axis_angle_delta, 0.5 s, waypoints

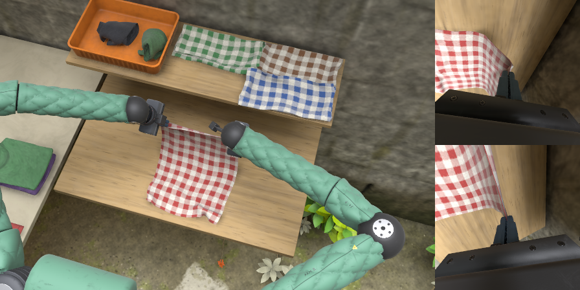R 776 -175 192, 41 -1 -91, 91 1 41, 2. L 775 97 193, 39 -25 -89, 92 -1 40, 2. Base. Camera -19 -317 1705, 45 12 -89, 28 -96 1

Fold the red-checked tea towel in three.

right position: 5.6 -0.1 -4.5; rotation: 0.04 -1.00 0.00 7.1; gripper: 0.0
left position: 5.5 0.0 -4.6; rotation: -0.03 -1.00 0.03 7.1; gripper: 0.1
base: 0.0 0.0 0.0
